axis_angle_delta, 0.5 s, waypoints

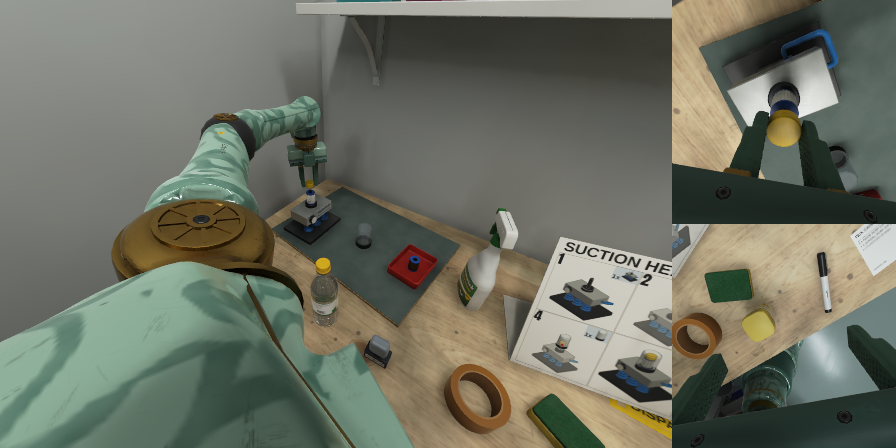R 465 -148 297, 0 0 -100, 9 -100 0, 110. L 321 737 195, 0 0 -100, 98 -22 0, 29. Base. Head 62 41. Camera 69 75 618, 36 67 -65, 88 -47 0

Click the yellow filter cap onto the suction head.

right position: 0.0 0.0 0.0
left position: 0.1 0.0 -2.1; rotation: 0.95 0.24 0.20 0.3; gripper: 0.0
base: 0.0 0.0 0.0
